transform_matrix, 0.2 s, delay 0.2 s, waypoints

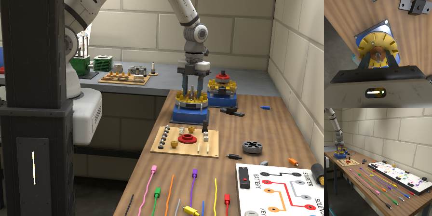R 338 -439 82, 0 0 -100, -46 -89 0, 45. Base. Camera -1195 -299 473, 96 -2 -28, -1 -100 4
matrix: 0.887 -0.462 -0.004 0.338 -0.462 -0.887 0.001 -0.439 -0.004 0.001 -1.000 0.082; gripper: 0.045
base: 0.000 0.000 0.000

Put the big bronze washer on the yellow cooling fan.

matrix: 0.887 -0.462 -0.003 0.338 -0.462 -0.887 -0.004 -0.439 -0.001 0.005 -1.000 0.082; gripper: 0.057
